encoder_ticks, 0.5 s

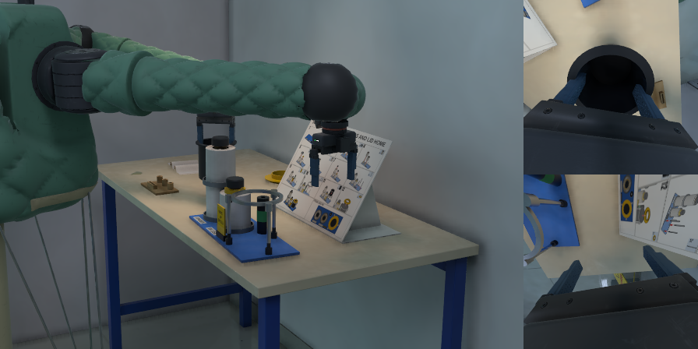R joints 93 65 -103 113 -93 80 -38, 702 -375 182, 0 0 -100, 100 -7 0, 110. L joints 92 45 -101 112 87 -80 -71, 714 157 179, 1 0 -100, -66 75 0, 85. Torso joints 682. Base. Camera -719 -1828 697, 61 75 -24, 78 -63 0
3111,2784,880,3330,993,2961,1615,110,3097,2556,893,3323,3036,1138,1239,85,682,0,0,2048

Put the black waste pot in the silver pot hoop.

3111,2783,880,3330,992,2961,1615,110,3132,2449,929,3289,3091,1098,1304,88,683,0,0,2048
